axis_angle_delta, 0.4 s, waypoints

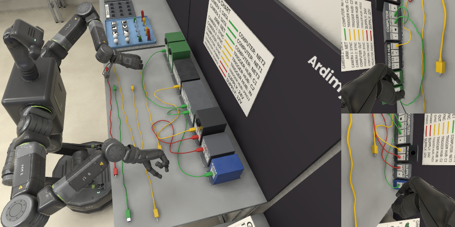R 498 -471 989, 37 -59 -71, 84 54 -1, 10, tips 15 29 125, 15 65 125, 7 43 74, -10 40 65, -22 39 60. L 494 183 989, 38 60 -70, -84 54 1, 10, tips 15 -29 125, 16 -65 126, 6 -43 74, -10 -41 66, -21 -39 59. Base. Camera 443 -815 1777, 15 61 -78, 97 -23 0

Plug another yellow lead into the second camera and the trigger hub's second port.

right position: -5.1 -10.3 -4.3; rotation: -0.01 -0.03 -1.00 29.2; gripper: 1.0; thumb: 0.0 0.0 0.0; index: -0.1 0.0 0.1; middle: -0.1 0.0 -0.1; ring: 0.0 0.0 -0.1; little: 0.0 0.0 0.0
left position: -5.2 -6.0 -4.3; rotation: -0.02 -0.02 1.00 28.7; thumb: 0.0 -0.1 0.0; index: 0.0 0.0 0.0; middle: 0.0 0.0 -0.1; ring: 0.0 0.0 0.0; little: 0.1 0.0 0.0
base: 0.0 0.0 0.0
